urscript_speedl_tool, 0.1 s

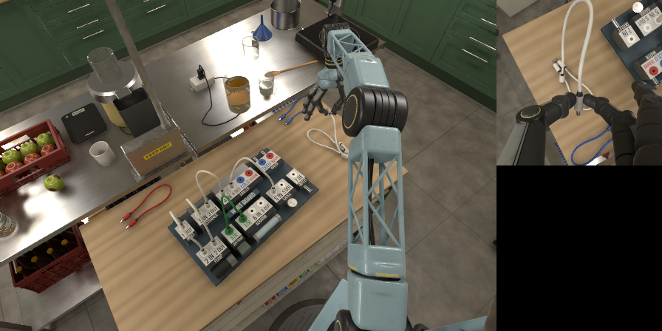R 263 892 845, 3 94 -34, -100 0 -9, 9, tips 0 -17 175, 30 97 176, 0 15 177, -30 94 176. Base. Camera 1087, -6 83 55, 100 7 0

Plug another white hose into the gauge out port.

speedl(in_tool([0.085, -0.079, -0.025, -0.34, 0.25, 0.78]), a=5)
rq_move(255)
set_thumb([0.000, 0.000, 0.000])
set_index([0.000, 0.000, 0.000])
set_middle([0.000, 0.000, 0.000])
set_ring([0.000, 0.000, 0.000])
set_base([0.000, 0.000, 0.00])
